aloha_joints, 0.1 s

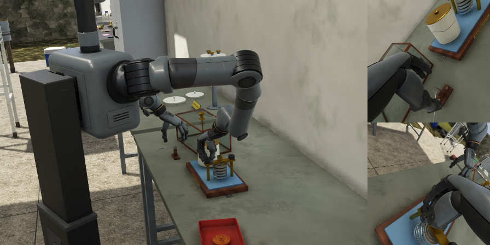R joints 82 61 -122 101 -24 21 84, 447 -94 127, -1 0 -100, 2 100 0, 17, tips 16 27 123, 25 61 124, 6 60 124, -13 42 57. L joints 33 66 -60 102 76 -33 -15, 548 224 92, 0 0 -100, -62 78 0, 64, tips 17 -6 124, 27 -87 125, 6 -87 124, -16 -87 121. Torso joints 833. Base. Camera -629 -1216 837, 61 71 -34, 74 -67 -6
[0.576, 1.151, -1.042, 1.775, 1.319, -0.572, -0.270, 0.67, 0.017, -0.006, 0.124, 0.027, -0.087, 0.125, 0.006, -0.087, 0.124, -0.016, -0.087, 0.121, 1.423, 1.069, -2.138, 1.764, -0.415, 0.361, 1.459, 0.18, 0.016, 0.027, 0.123, 0.025, 0.061, 0.124, 0.006, 0.060, 0.124, -0.013, 0.042, 0.057, 0.833, 0.000, 0.000, 0.000]

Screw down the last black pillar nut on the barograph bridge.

[0.577, 1.150, -1.042, 1.774, 1.319, -0.572, -0.270, 0.67, 0.016, -0.007, 0.124, 0.027, -0.087, 0.125, 0.006, -0.087, 0.124, -0.016, -0.088, 0.121, 1.480, 1.114, -2.253, 1.962, -0.333, -0.087, 1.740, 0.02, 0.019, 0.046, 0.117, 0.024, 0.050, 0.121, 0.006, 0.052, 0.120, -0.013, 0.041, 0.058, 0.833, 0.000, 0.000, 0.000]
